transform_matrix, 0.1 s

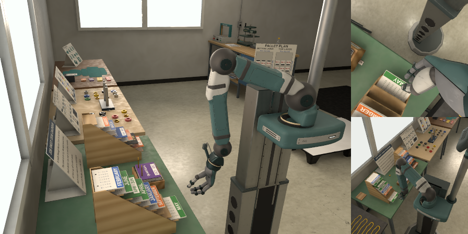R -60 -386 971, -15 -83 -53, 4 53 -85, 15, tips 15 32 124, 21 62 125, 4 62 126. Base. Camera 919 -822 1750, -87 31 -38, 33 94 2
matrix: -0.988 0.036 -0.150 -0.060 0.146 0.533 -0.833 -0.386 0.050 -0.845 -0.532 0.971; gripper: 0.015; thumb: 0.015 0.032 0.124; index: 0.021 0.062 0.125; middle: 0.004 0.062 0.126
base: 0.000 0.000 0.000

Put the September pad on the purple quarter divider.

matrix: -0.989 0.034 -0.146 -0.060 0.142 0.537 -0.832 -0.392 0.050 -0.843 -0.536 0.971; thumb: 0.015 0.031 0.125
